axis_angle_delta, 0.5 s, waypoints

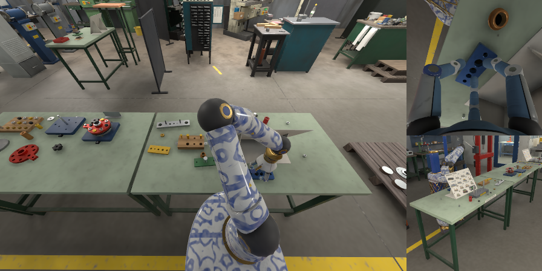R 334 -149 923, 0 0 -100, 100 3 0, 39, tips 0 -27 147, 24 14 147, -23 13 147. Base. Head 0 50. Camera 17 151 1604, 65 0 -76, 0 -100 0

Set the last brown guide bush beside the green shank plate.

position: 0.1 0.0 0.0; gripper: 3.8; thumb: 0.0 0.0 0.0; index: 0.0 0.0 0.0; middle: 0.0 0.0 0.0
base: 0.4 8.3 -0.2
head: -0.1 0.0
